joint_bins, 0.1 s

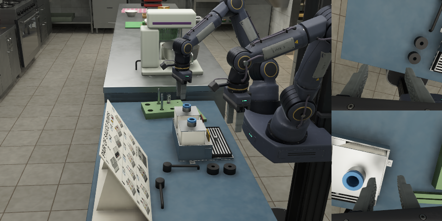R joints -14 30 3 98 -24 60 12, 460 -126 190, 1 1 -100, 32 -95 -1, 33. L joints -1 -2 -14 108 -21 71 3, 341 353 271, 0 0 -100, 17 -98 0, 58. Torso joints 528. Base. Camera 668 1473 820, -8 -91 -40, -100 8 1

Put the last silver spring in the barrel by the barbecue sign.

138 126 126 129 128 125 117 77 128 128 128 128 128 128 128 135 128 128 128 128
